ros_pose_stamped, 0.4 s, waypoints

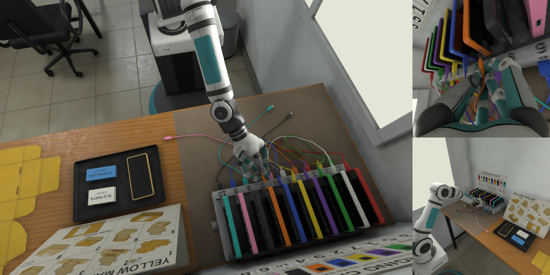R 796 208 913, 75 40 -53, -56 -6 -83, 0, tips 0 -7 150, 19 -6 144, 9 -2 149, 2 7 149, -8 1 151. Base. Camera 921 6 1599, -39 5 -92, 18 98 -2
pose: {position: {x: 0.7964, y: 0.2082, z: 0.9133}, orientation: {x: -0.699, y: 0.528, z: -0.204, w: 0.438}}
gripper: {position: 0.0000}
thumb: {thumb_x: 0.0000, thumb_y: -0.0069, thumb_z: 0.1504}
index: {index_x: 0.0193, index_y: -0.0058, index_z: 0.1441}
middle: {middle_x: 0.0086, middle_y: -0.0018, middle_z: 0.1488}
ring: {ring_x: 0.0019, ring_y: 0.0072, ring_z: 0.1493}
little: {little_x: -0.0076, little_y: 0.0009, little_z: 0.1505}
base: {forward: 0.0000, left: 0.0000, turn_left: 0.000}

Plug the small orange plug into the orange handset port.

pose: {position: {x: 0.7944, y: 0.2075, z: 0.9127}, orientation: {x: -0.718, y: 0.541, z: -0.250, w: 0.359}}
gripper: {position: 0.0130}
thumb: {thumb_x: 0.0000, thumb_y: 0.0127, thumb_z: 0.1406}
index: {index_x: 0.0099, index_y: -0.0031, index_z: 0.1392}
middle: {middle_x: -0.0095, middle_y: -0.0126, middle_z: 0.1379}
ring: {ring_x: 0.0092, ring_y: -0.0125, ring_z: 0.1386}
little: {little_x: 0.0149, little_y: 0.0044, little_z: 0.1377}
base: {forward: 0.0001, left: 0.0002, turn_left: 0.000}
